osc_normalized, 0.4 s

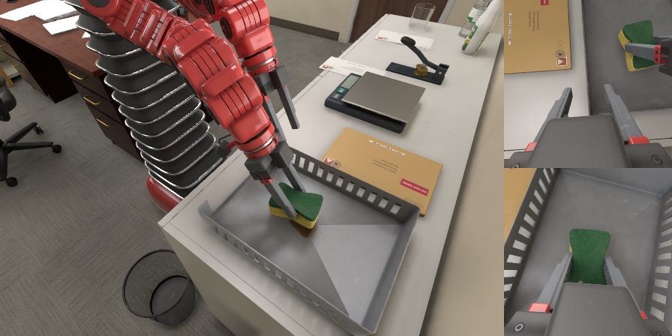R 720 -265 910, 52 10 -85, 18 -98 0, 45. L 625 -145 960, 50 -3 -86, 1 -100 4, 49. Camera 831 -538 1335, -41 52 -75, 80 60 -2

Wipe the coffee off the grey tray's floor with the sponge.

[0.000, 0.000, 0.000, 0.000, 0.000, 0.000, -0.10, 0.008, 0.006, 0.002, 0.000, 0.000, 0.000, -0.22]
